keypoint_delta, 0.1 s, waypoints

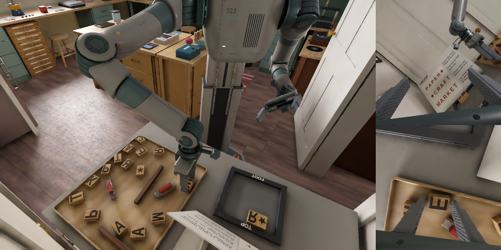R 14 657 418, 0 100 0, -43 0 -90, 56. L 352 471 608, -54 -15 -83, -67 67 32, 128. Base. Camera 1530, 1 66 75, 100 -2 0

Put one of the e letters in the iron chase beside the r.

R501500500490499482507499517 L500500500 B500500501
